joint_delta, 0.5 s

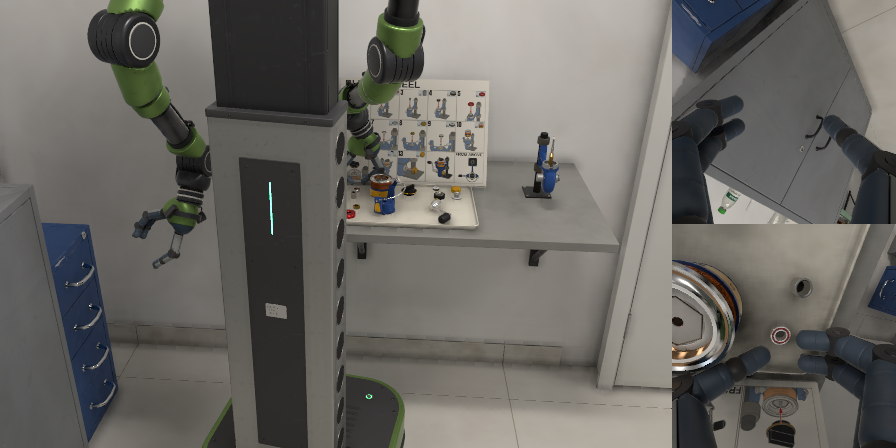R joints -35 6 58 -32 -71 -71, 397 -32 784, -8 15 -98, -47 87 17, 21, tips 0 -20 129, 12 18 130, -12 18 130. L joints -16 -46 81 5 -67 85, -82 341 784, -23 66 -72, -54 -70 -47, 72, tips 0 45 145, 12 -44 146, -12 -44 146. Torso joints 824. Base. Camera -1352 -449 1567, 86 23 -45, 26 -97 0

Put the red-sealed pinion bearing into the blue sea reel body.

R499521438491536523501t500500500i500500500m500500500 L501500500500500500501t500500500i500500500m500500500
